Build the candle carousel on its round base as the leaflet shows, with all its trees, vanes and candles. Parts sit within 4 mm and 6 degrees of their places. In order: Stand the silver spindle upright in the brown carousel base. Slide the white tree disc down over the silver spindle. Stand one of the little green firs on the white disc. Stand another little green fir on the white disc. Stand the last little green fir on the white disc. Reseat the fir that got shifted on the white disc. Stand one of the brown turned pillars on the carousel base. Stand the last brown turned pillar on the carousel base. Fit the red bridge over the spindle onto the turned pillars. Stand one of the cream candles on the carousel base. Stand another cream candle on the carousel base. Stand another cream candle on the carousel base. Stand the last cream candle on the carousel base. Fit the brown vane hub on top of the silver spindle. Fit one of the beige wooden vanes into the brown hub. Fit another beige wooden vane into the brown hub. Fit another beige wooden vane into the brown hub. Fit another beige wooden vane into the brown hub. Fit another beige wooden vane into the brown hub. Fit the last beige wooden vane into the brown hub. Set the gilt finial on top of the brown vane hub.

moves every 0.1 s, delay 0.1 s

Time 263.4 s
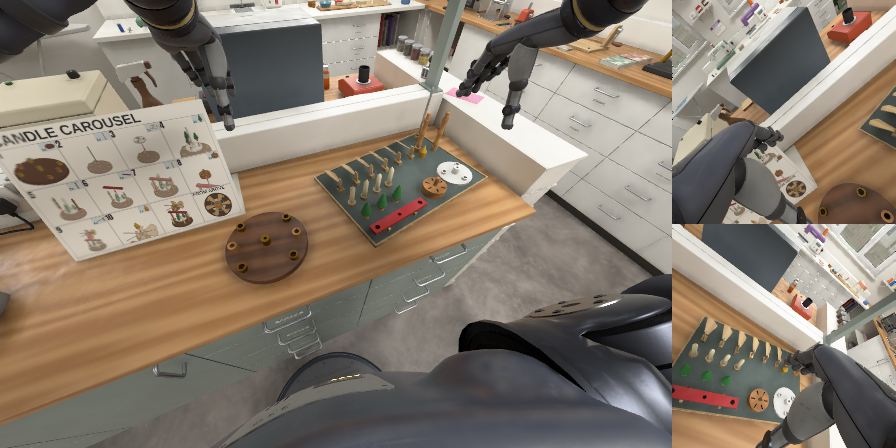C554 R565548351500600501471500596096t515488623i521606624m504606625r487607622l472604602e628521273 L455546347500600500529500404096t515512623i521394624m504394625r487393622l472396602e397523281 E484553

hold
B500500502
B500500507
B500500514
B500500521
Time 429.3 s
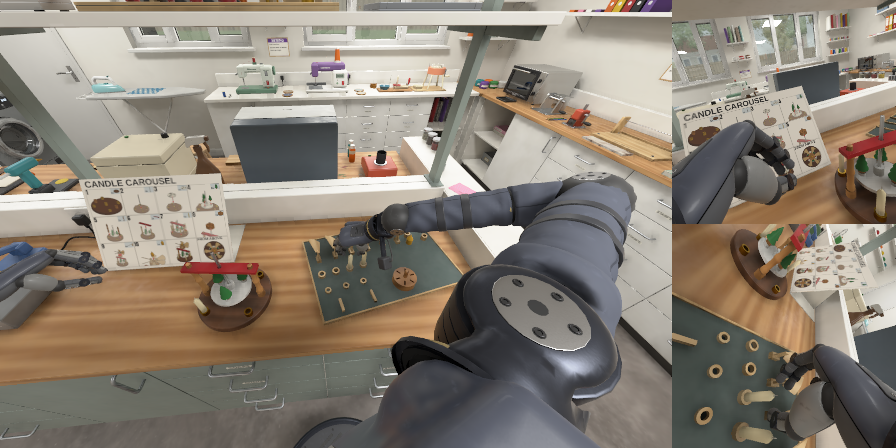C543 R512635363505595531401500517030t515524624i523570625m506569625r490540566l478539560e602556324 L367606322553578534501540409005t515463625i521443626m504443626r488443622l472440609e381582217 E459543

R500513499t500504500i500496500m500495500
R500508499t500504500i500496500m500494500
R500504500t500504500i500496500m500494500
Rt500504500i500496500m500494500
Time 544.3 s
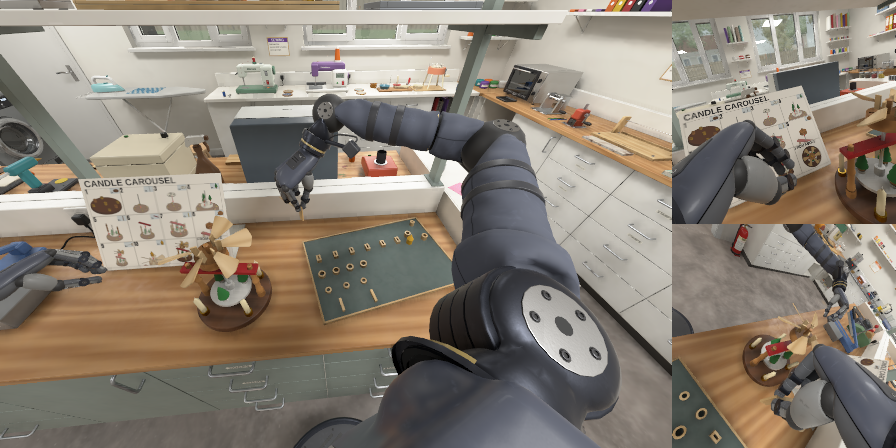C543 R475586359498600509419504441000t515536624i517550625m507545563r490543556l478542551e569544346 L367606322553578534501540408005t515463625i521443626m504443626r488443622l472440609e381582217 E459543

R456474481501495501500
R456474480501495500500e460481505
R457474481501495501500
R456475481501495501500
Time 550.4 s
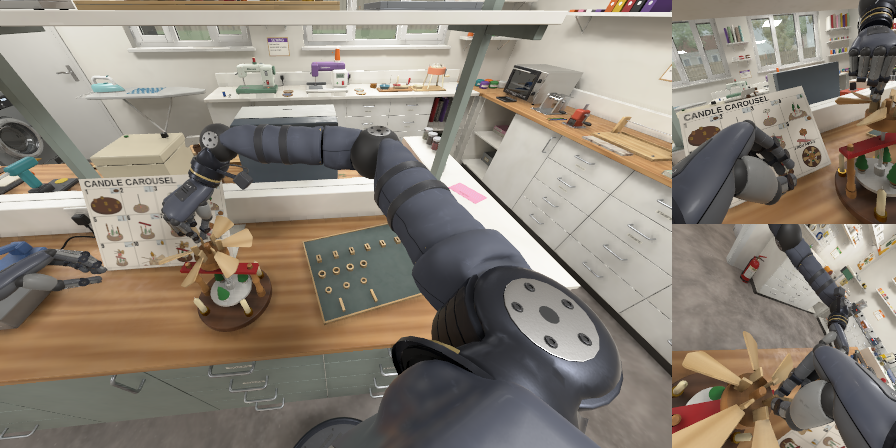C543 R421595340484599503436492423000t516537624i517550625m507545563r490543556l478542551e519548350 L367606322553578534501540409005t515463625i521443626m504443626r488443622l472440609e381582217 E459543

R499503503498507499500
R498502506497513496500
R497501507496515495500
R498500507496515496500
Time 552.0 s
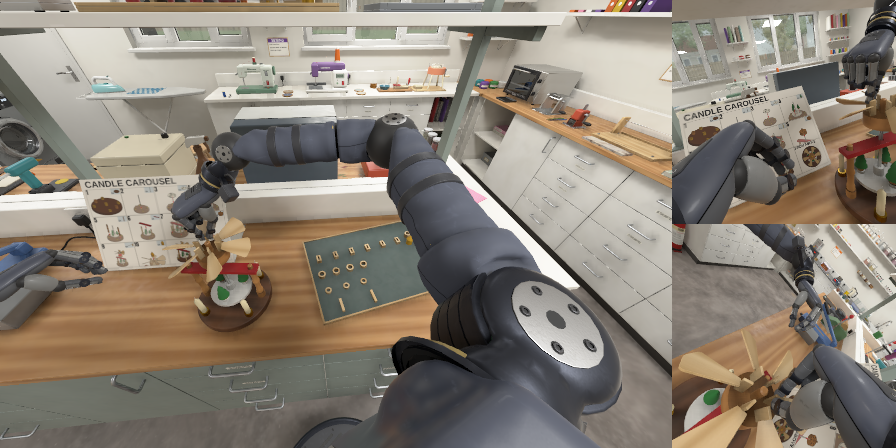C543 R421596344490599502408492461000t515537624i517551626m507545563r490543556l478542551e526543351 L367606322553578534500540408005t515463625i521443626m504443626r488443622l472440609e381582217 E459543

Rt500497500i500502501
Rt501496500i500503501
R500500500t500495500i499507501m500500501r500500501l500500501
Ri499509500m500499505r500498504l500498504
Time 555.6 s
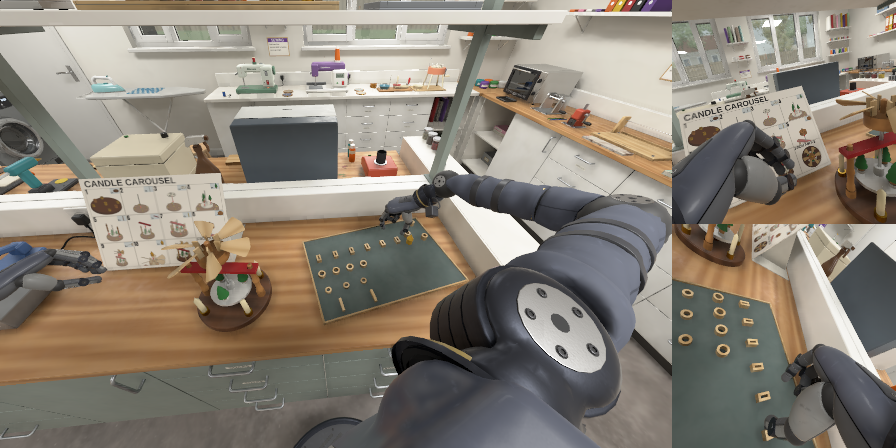C543 R550632386499600500409499541030t515515624i515578626m507543574r490541566l479539559e609559313 L367606322553578534501540409005t515463625i521443626m504443626r488443622l472440609e381582217 E459543

R545519515500509499500
R534517511500506499500
R520514507500504499500e498505502
R508508503
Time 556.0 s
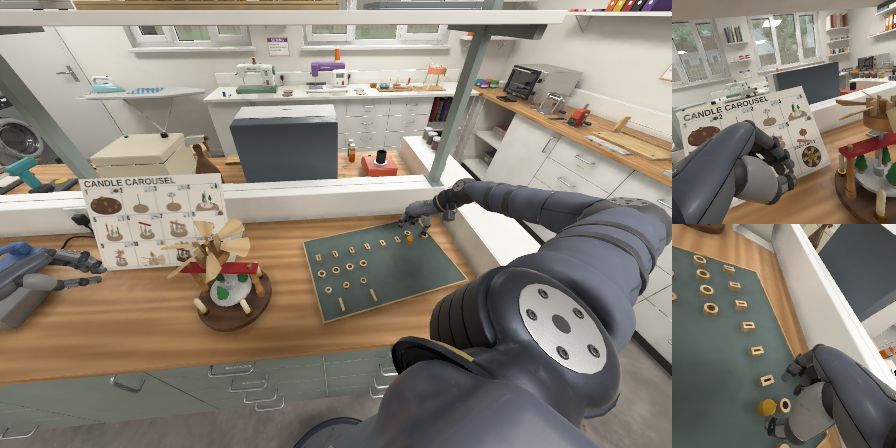C543 R567640392500600500414500551030t515515624i515578626m507543574r490541566l479539559e610560313 L367606322553578534500540408005t515463625i521443626m504443626r488443622l472440609e381582217 E459543

hold
hold
hold
hold
R501507501t500502500i500498500
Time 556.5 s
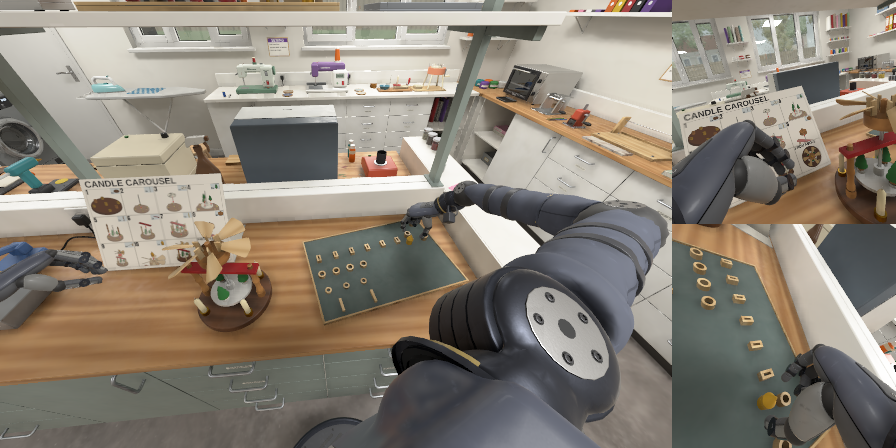C543 R568642392500600500415500552030t515515624i515578626m507543574r490541566l479539559e609562313 L367606322553578534501540408005t515463625i521443626m504443626r488443622l472440609e381582217 E459543

R501515503t500505500i500495500e493494513
R500518503t500505500i500495500e491493516
R500517501t500505500i500495500e492494513
R500512500t500504500i500495500e494496509
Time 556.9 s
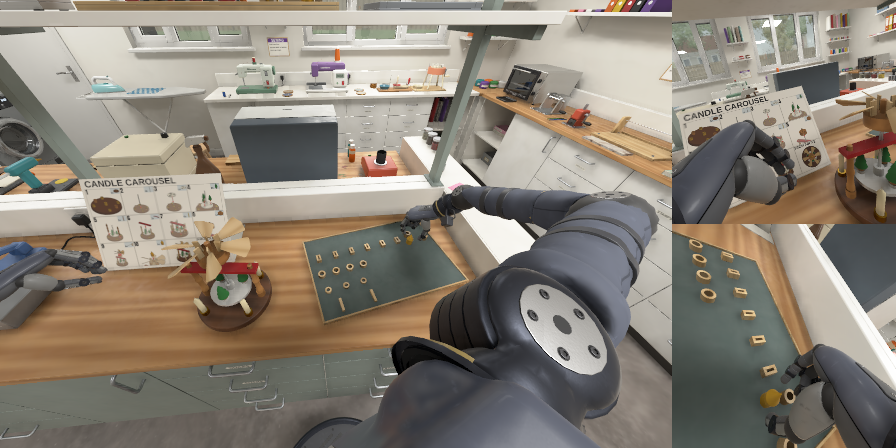C543 R568647393500600500415500552024t515519624i515574626m507543574r490541566l479539559e607560317 L367606322553578534500540409005t515463625i521443626m504443626r488443622l472440609e381582217 E459543

R501508500t500504500i500495500
R500504500t500504500i500495500
Rt500504500i500494500
Rt500505500i500494500
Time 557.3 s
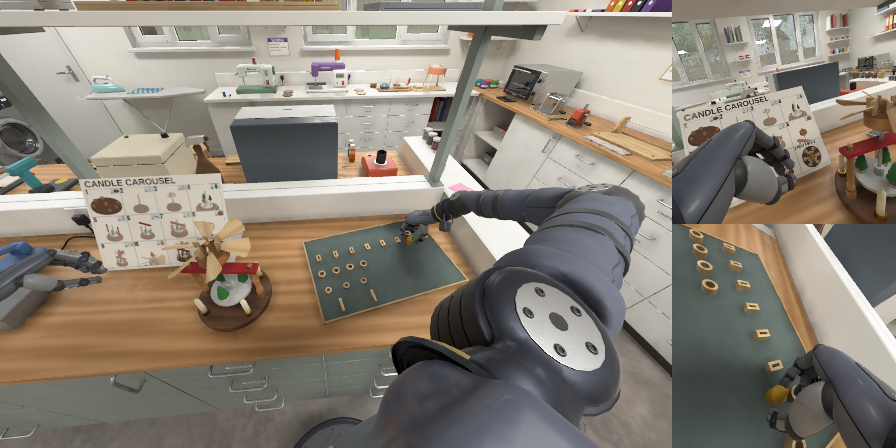C543 R569651393500600500415500552017t515524625i515568626m507543574r490541566l479539559e605559320 L367606322553578534501540408005t515463625i521443626m504443626r488443622l472440609e381582217 E459543

Rt500505500i500494500
Rt499505500i500494500
Rt500501499i500498499
Rt500505498i501494498r500500499
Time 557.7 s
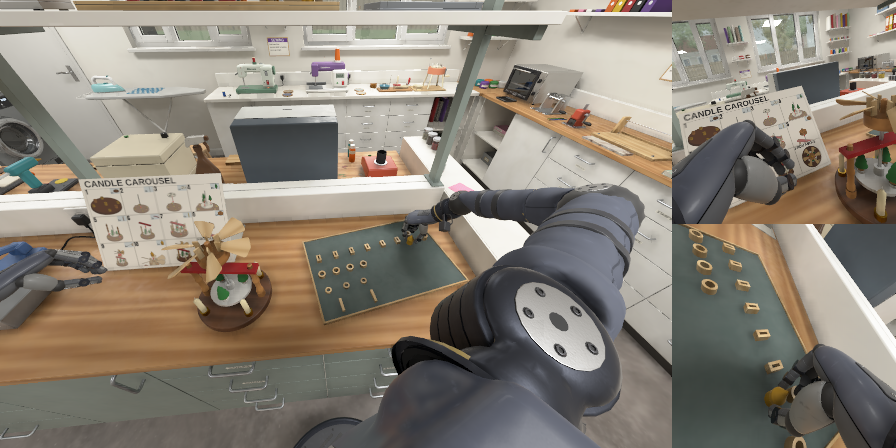C543 R569651393500600500415500552010t515528625i515563626m507543574r490541566l479539559e605559320 L367606322553578534501540408005t515463625i521443626m504443626r488443622l472440609e381582217 E459543

Rt501510497i502490496m500500497r500500497l500501498
Rt501511497l501500497
Rt501510498m500500497r500500497l501501497
R500498500m500500497r500500497l501501497
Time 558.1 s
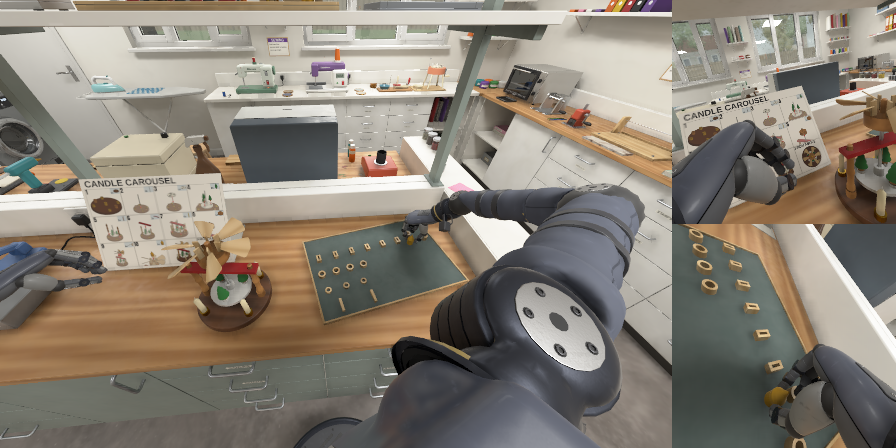C543 R569651393500600500415500552008t515528624i516561625m507543571r490541564l479539557e605559320 L367606322553578534501540408005t515463625i521443626m504443626r488443622l472440609e381582217 E459543

R500495500m500500497
R500489499m500500497r500500497l500500498
R500484499m500500497r500500497l500500498
R501481499
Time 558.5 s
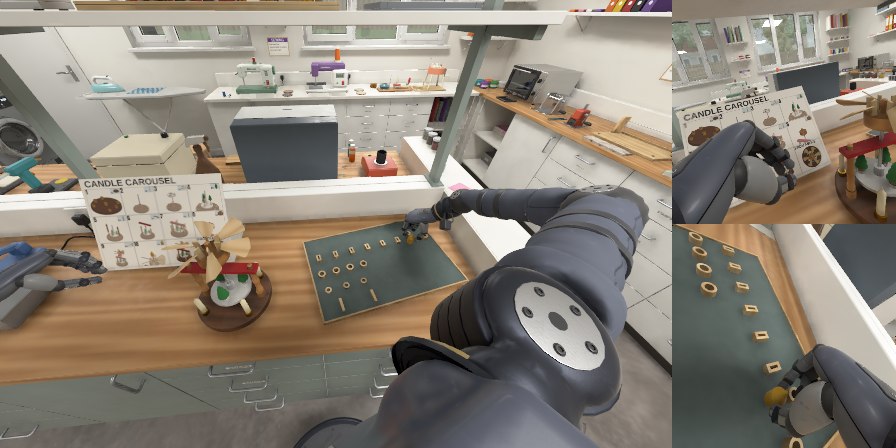C543 R568648393500600500415500552008t515529624i516561625m507543568r490541561l479540554e606559318 L367606322553578534500540408005t515463625i521443626m504443626r488443622l472440609e381582217 E459543

R500481500m500500497r500501497l500501498
R500488500
hold
Rm500501498r499501499l500501499
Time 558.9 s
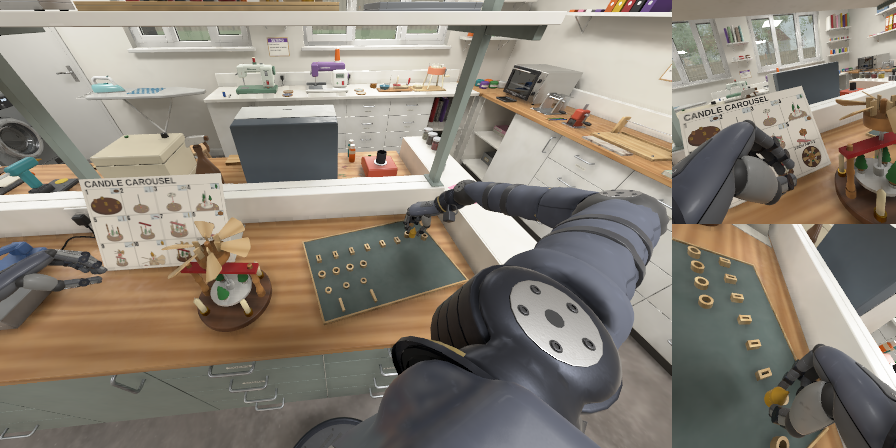C543 R569641393500600500415500552008t515529624i516561625m507544565r491541557l479541552e608558315 L367606322553578534500540409005t515463625i521443626m504443626r488443622l472440609e381582217 E459543

hold
R498498499
R488492495
R477486491
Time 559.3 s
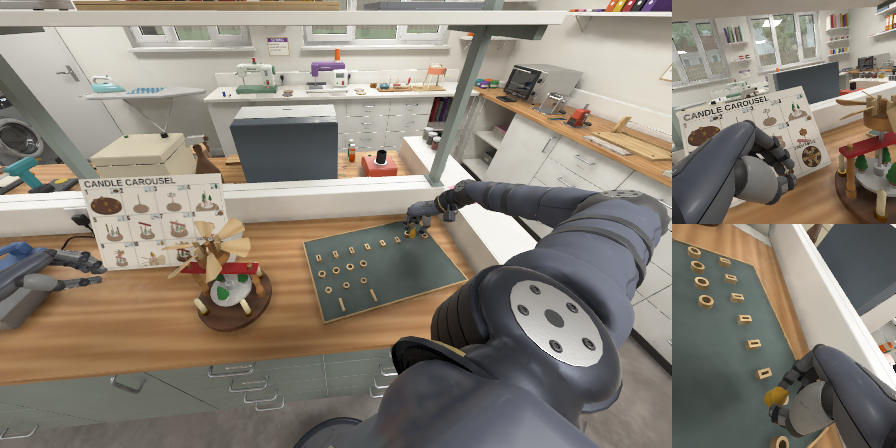C543 R568641393500600500415500552009t515529624i516561625m507545563r490542556l478542551e608558315 L367606322553578534500540408005t515463625i521443626m504443626r488443622l472440609e381582217 E459543

R465481487
R456478484500499500500
R452478482
R452478482
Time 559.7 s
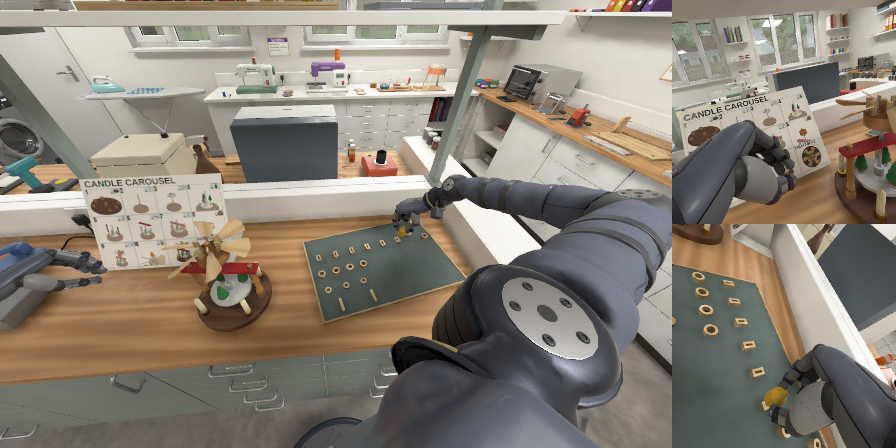C543 R554634388500600500414500551009t515529624i516561625m507545563r490542556l478542551e610556313 L367606322553578534500540408005t515463625i521443626m504443626r488443622l472440609e381582217 E459543

R452478482
R452478482
R452478482499500500500t502510498i501491498r500501499
R452477482
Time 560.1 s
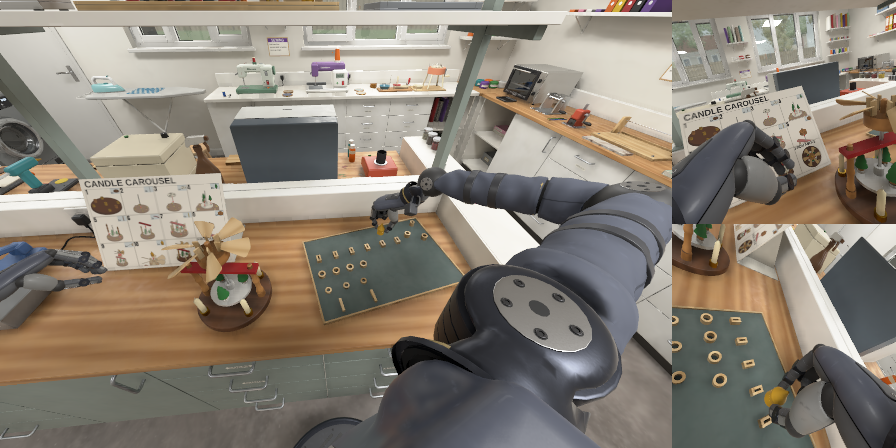C543 R534624380500600500414500551009t515529624i516561625m507545563r490542556l478542551e609554315 L367606322553578534500540408005t515463625i521443626m504443626r488443622l472440609e381582217 E459543

R452478482
R452478482
R452478482
R452477482
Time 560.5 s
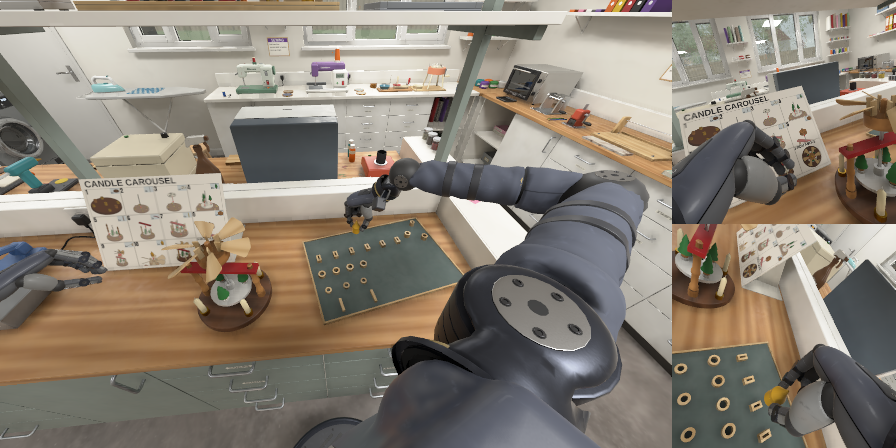C543 R513614372500600500414500551008t516530624i515562626m507545563r490543556l478542551e603554323 L367606322553578534500540408005t515463625i521443626m504443626r488443622l472440609e381582217 E459543

R452477482500499500500
R452478482
R452478482e465494528 Le500500499
R452478482
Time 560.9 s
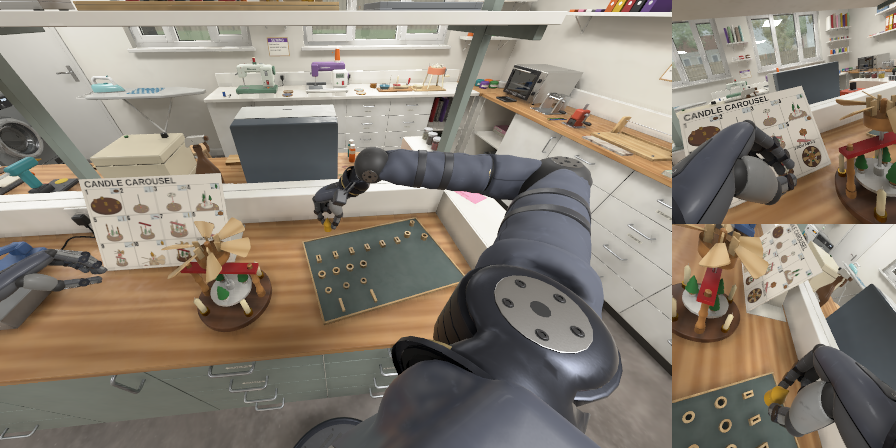C543 R492605364501600500414501550008t516530624i515562626m507545563r490543556l478542551e591554334 L367606322553578534500540408005t515463625i521443626m504443626r488443622l472440609e381582217 E459543

R452477482
R452478481
R452478482
R453478482e451485516
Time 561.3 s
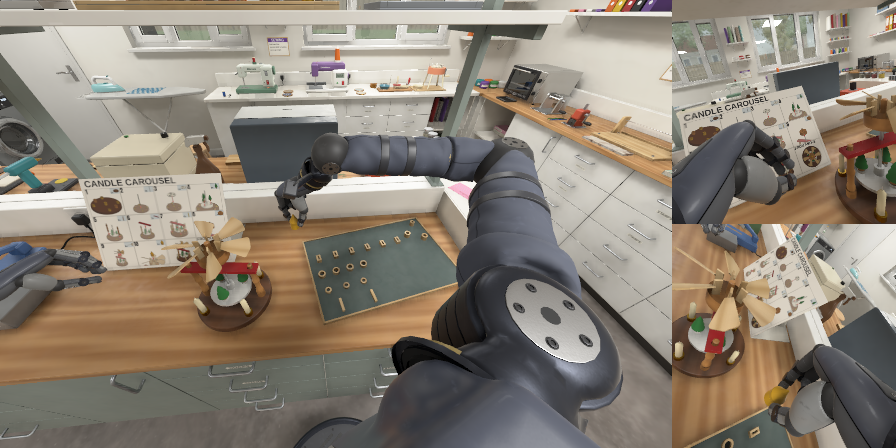C543 R471595356501600500414501550008t516530624i515562626m507545563r490543556l478542551e573550345 L367606322553578534501540408005t515463625i521443626m504443626r488443622l472440609e381582217 E459543

R453478482
R452478482500499500500
R451480481
R451485481t500508498
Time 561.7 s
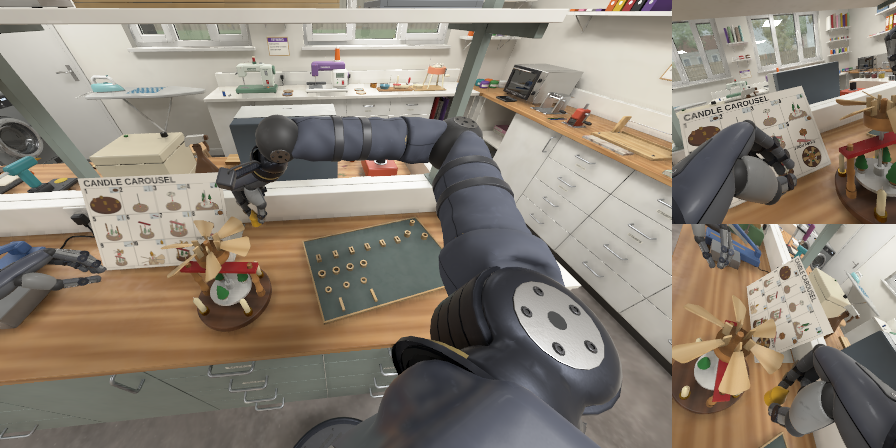C543 R450585349501600500413501550008t516530624i515562626m507545563r490543556l478542551e551543351 L367605322553578534501540408005t515463625i521443626m504443626r488443622l472440609e381581217 E459543

R451496482
R454507483e452496496
R468516487
R484518493
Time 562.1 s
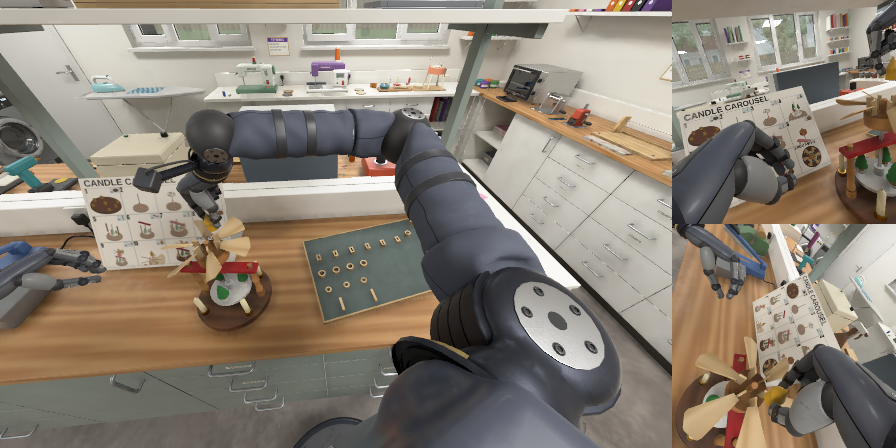C543 R429583341501600499413501549009t516529624i515562626m507545563r490543556l478542551e528541351 L367605322553578534501540408005t515463625i521443626m504443626r488443622l472440609e381581217 E459543

R496513498
hold
hold
hold
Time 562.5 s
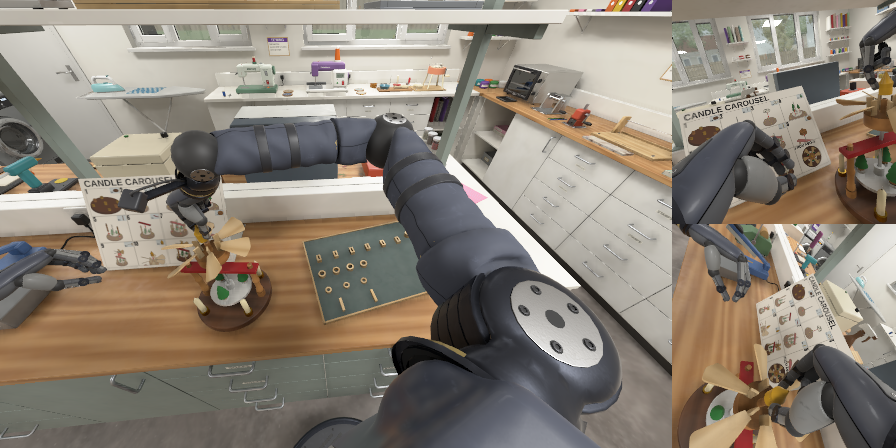C543 R425588339501600499413501550009t516529624i515562626m507545563r490543556l478542551e524543350 L367606322553578534501540408005t515463625i521443626m504443626r488443622l472440609e381582217 E459543

hold
hold
R500501501
R500503501
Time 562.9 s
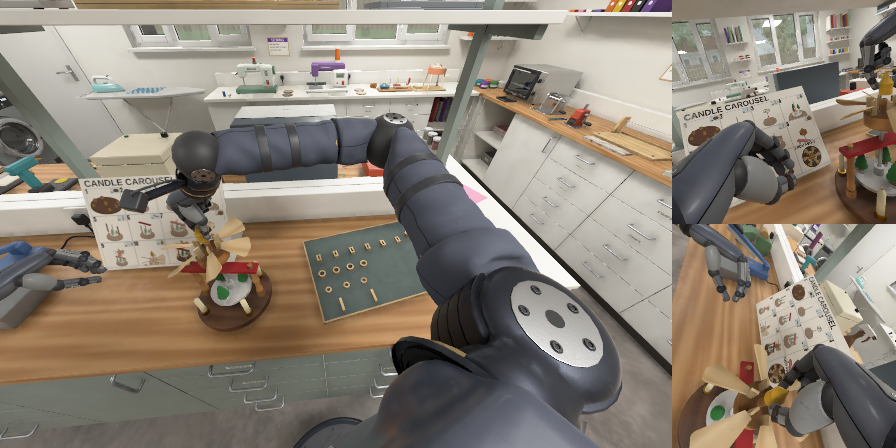C543 R425588339500600500413501549009t516529624i515562626m507545563r490543556l478542551e524543350 L367606322553578534501540409005t515463625i521443626m504443626r488443622l472440609e381582217 E459543

R499505500
R499506500
R500506500500500499500
R501505500
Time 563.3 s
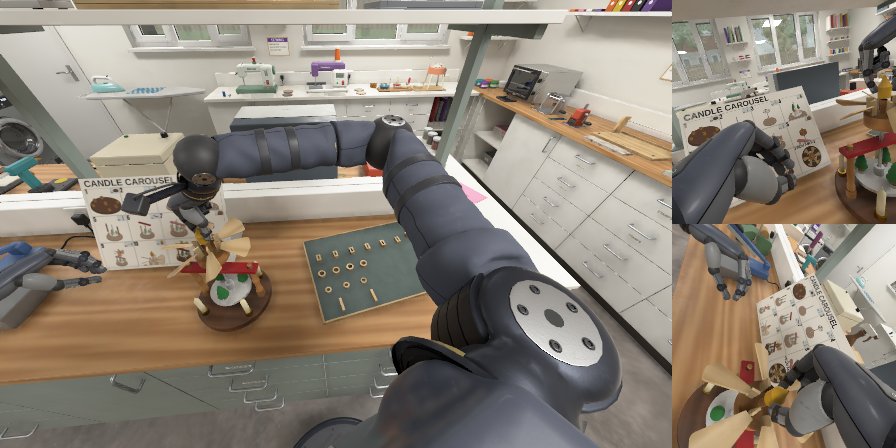C543 R425590339500600500413501549009t516529624i515562626m507545563r490543556l478542551e524544350 L367606322553578534501540408005t515463625i521443626m504443626r488443622l472440609e381582217 E459543

R501505500
R500506500
R500506500
R500506500
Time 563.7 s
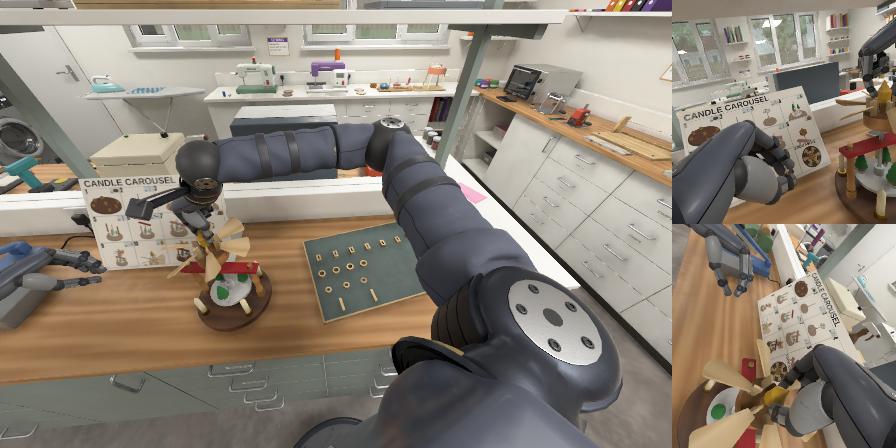C543 R425592339501600499413501549008t516529624i515562626m507545563r490543556l478542551e523545350 L367606322553578534501540408005t515463625i521443626m504443626r488443622l472440609e381582217 E459543

R500504500
hold
hold
hold
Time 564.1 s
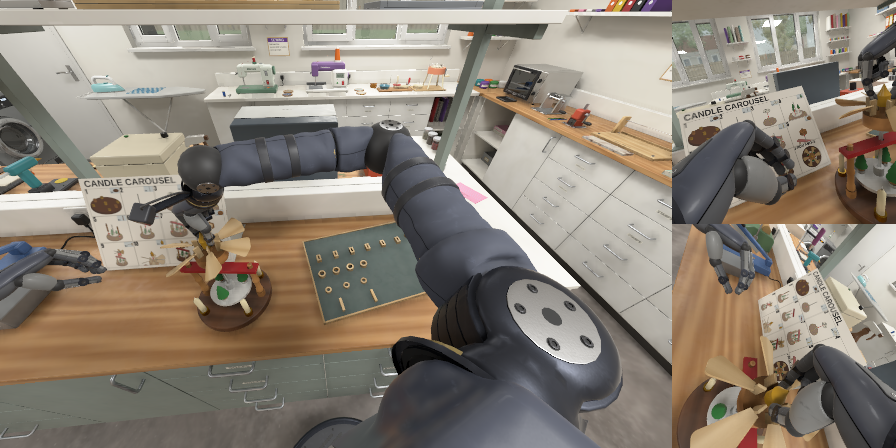C543 R425594339501600500413501549009t516529624i515562626m507545563r490543556l478542551e523546350 L367606322553578534501540408005t515463625i521443626m504443626r488443622l472440609e381582217 E459543

R500500500500499500500t500505499i501494499
R500500500500498500500t500501500i500499500
Rt500499500i500501500
Rt500497500i500502500
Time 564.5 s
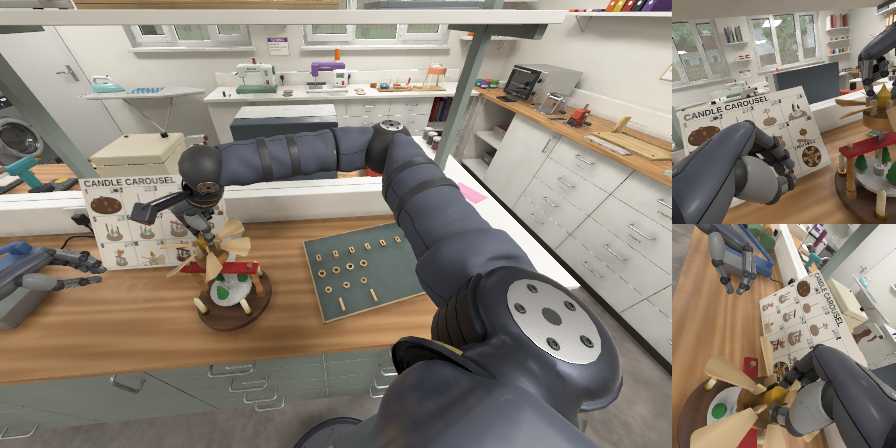C543 R425594339501600500412501548010t516529625i515563626m507545563r490543556l478542551e524546351 L367606322553578534501540408005t515463625i521443626m504443626r488443622l472440609e381582217 E459543

Rt500496500i500504500
Rt500493500i500508500m500500502r500499502l500499501
Rt500496500m500499505r500498504l500499504
Ri500504499m499500507r500499503l500499503
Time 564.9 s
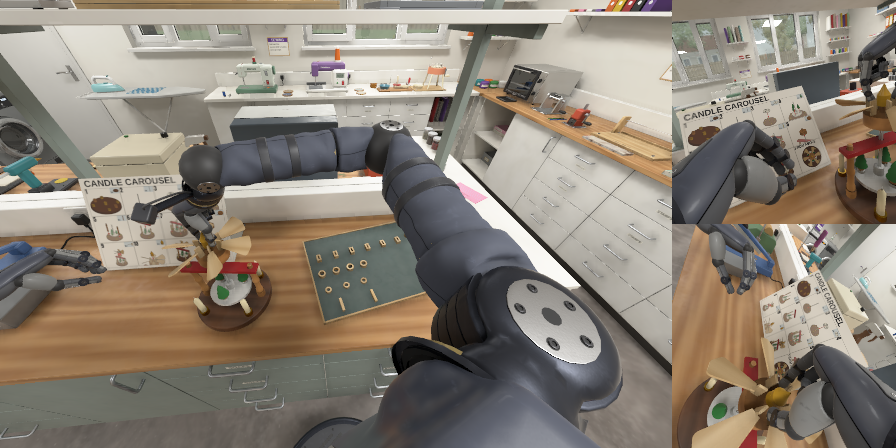C543 R425594339501600499412501548018t516523625i515569626m507544564r490542557l478541551e524546350 L367606322553578534501540408005t515463625i521443626m504443626r488443622l472440609e381582217 E459543

Rm499500506r500499506l501499505
Rm500500506l500500503
Rm500500502r500500504l500500503
Rm500500502r500500502l500500502
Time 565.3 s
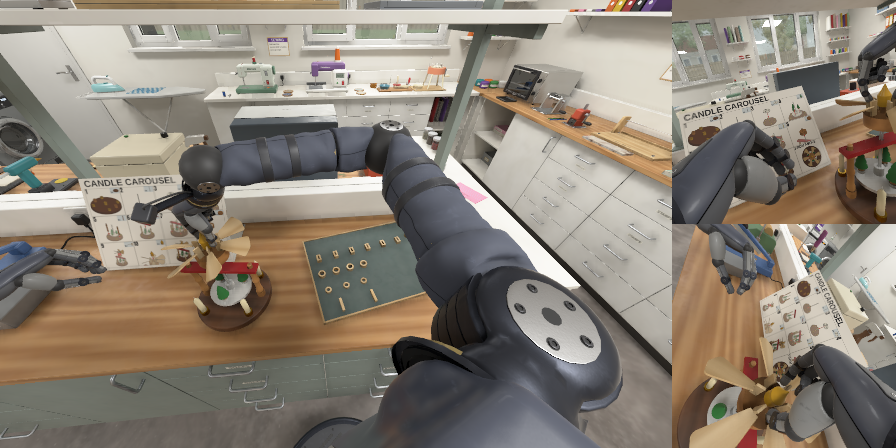C543 R425594339501600499412501548020t516522624i515571625m506544572r490541563l478540557e524546350 L367606322553578534501540408005t515463625i521443626m504443626r488443622l472440609e381582217 E459543

Rm500500502r500500502
hold
R501496499t500493500i500507500l501500501
R503487498t500486500i500514500r500500501
R508478495l500499501
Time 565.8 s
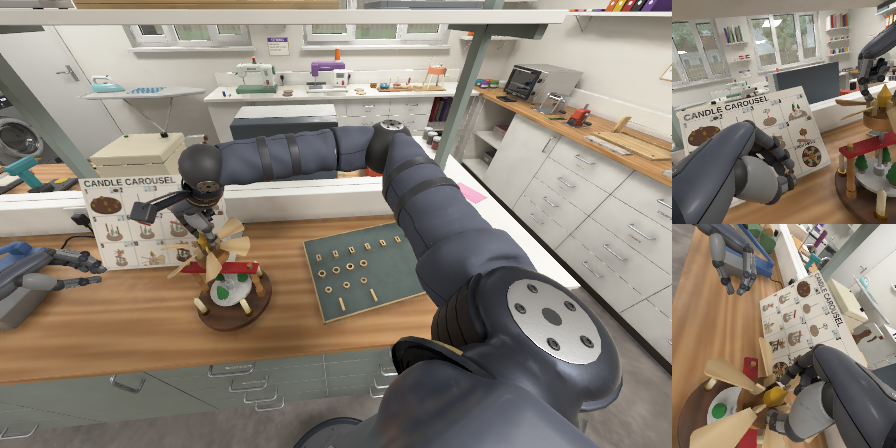C543 R425593339501600499412501548025t516519625i515575625m506544574r490541565l479540559e524545350 L367606322553578534501540408005t515463625i521443626m504443626r488443622l472440609e381582217 E459543

R519472489l500499501e514483500
R529471483
R537476478
R540482476
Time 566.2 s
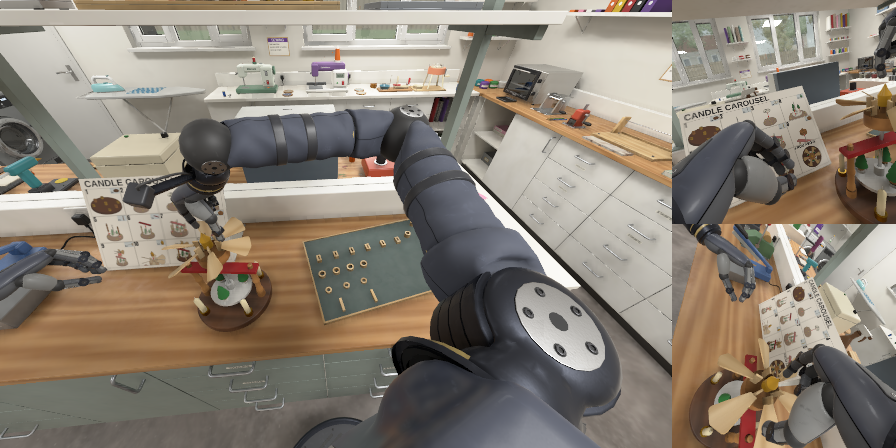C543 R434582333501600500412501548041t515509624i515585625m506544574r490541566l478539560e530540351 L367606322553578534501540408005t515463625i521443626m504443626r488443622l472440609e381582217 E459543

R541484476
R538485478
R530487481e522491498
R521491486
